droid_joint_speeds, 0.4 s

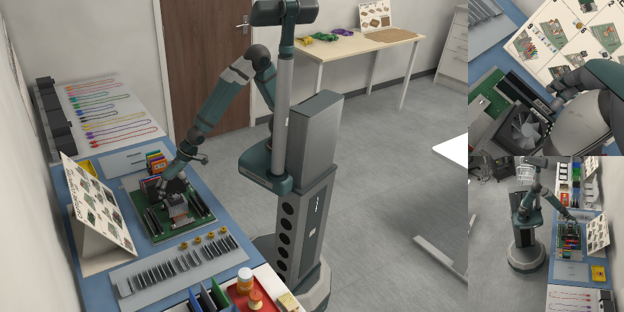R joints -74 17 123 3 -1, 188 490 145, 1 0 -100, 27 96 0, 94, tips 15 -13 123, 21 106 124, 5 86 123. Torso joints 602. Base. Camera -748 1117 1064, 58 -59 -57, -72 -70 -1

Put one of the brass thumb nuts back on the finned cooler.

[0.00, 0.00, 0.00, 0.00, 0.00, 0.26, 0.000, 0.000, 0.000, -0.006, 0.000, 0.000, 0.003, -0.050, -0.089, 0.000, 0.000, 0.000, 0.000]
